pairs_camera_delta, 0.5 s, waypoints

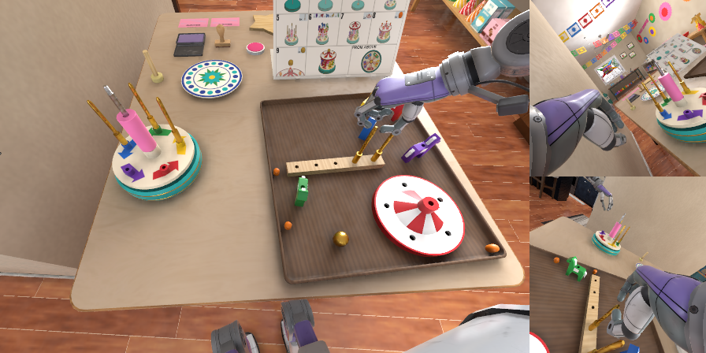R 228 -100 453, -9 48 87, -95 -30 6, 8, tips 18 29 107, 18 62 108, 7 43 74, -10 40 66. L -472 -27 360, 10 2 100, -17 99 -1, 10, tips 15 -34 125, 21 -60 126, 4 -59 125, -12 -60 122. Base. Head -18 59. Camera 1204, 0 -51 -86

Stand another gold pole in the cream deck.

R: position x=+0 y=+8 z=+14 rotation rx=-0.3 ry=-0.1 rz=-0.7 grip=-8 thumb thumb_x=-1 thumb_y=+7 thumb_z=+0 index index_x=+1 index_y=-10 index_z=+0 middle middle_x=+0 middle_y=+1 middle_z=-1 ring ring_x=+0 ring_y=+0 ring_z=-1 | L: position x=+0 y=+0 z=-1 rotation rx=-0.1 ry=+0.1 rz=+0.0 grip=+1 thumb thumb_x=+0 thumb_y=+0 thumb_z=+0 index index_x=+0 index_y=+0 index_z=+0 middle middle_x=+0 middle_y=+0 middle_z=+0 ring ring_x=+0 ring_y=+0 ring_z=+0 | base forward=-1 left=+0 turn_left=+0.0
